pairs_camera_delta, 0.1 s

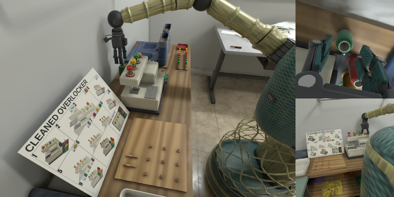R -171 -251 995, 0 75 66, 21 -65 73, 60. Base. Camera 617, 0 -75 -66

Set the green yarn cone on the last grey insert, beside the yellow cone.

position x=+0 y=+9 z=+7 grip=+8 | base forward=+0 left=+0 turn_left=+0.0
